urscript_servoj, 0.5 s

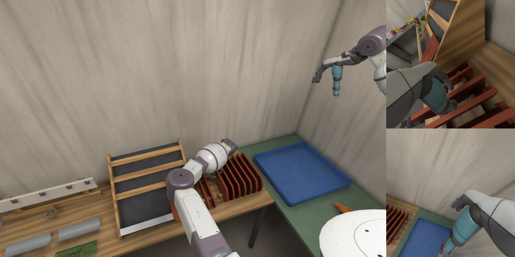R joints 122 52 -68 81 -101 98 -154, 721 -381 764, 0 0 -100, 100 0 0, 119, tips 21 -14 152, 30 130 154, 6 130 155. L joints 92 21 -99 70 75 -97 150, 785 111 149, 4 -23 -97, 17 -96 24, 28, tips 21 -34 153, 30 -83 154, 6 -82 154. Torso joints 555. Base. Camera -30 324 1182, 79 -7 -61, -13 -99 -5
servoj([2.1218, 0.9032, -1.1932, 1.4093, -1.7618, 1.7031, -2.6814]) # right
rq_move(0) # right
set_thumb([0.021, -0.014, 0.152]) # right
set_index([0.030, 0.130, 0.154]) # right
set_middle([0.006, 0.130, 0.155]) # right
servoj([1.6072, 0.3685, -1.7283, 1.2178, 1.3154, -1.6842, 2.6208]) # left
rq_move(194) # left
set_thumb([0.021, -0.034, 0.153]) # left
set_index([0.030, -0.083, 0.154]) # left
set_middle([0.006, -0.082, 0.154]) # left
set_torso([0.555])
set_base([0.000, 0.000, 0.0000])

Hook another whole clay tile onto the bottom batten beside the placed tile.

servoj([2.1224, 0.9033, -1.1929, 1.4102, -1.7618, 1.7035, -2.6808]) # right
servoj([1.6079, 0.3694, -1.7281, 1.2192, 1.3152, -1.6847, 2.6215]) # left
rq_move(224) # left
set_thumb([0.021, -0.042, 0.153]) # left
set_index([0.030, -0.076, 0.154]) # left
set_middle([0.006, -0.074, 0.154]) # left
set_base([0.000, 0.000, -0.0002])
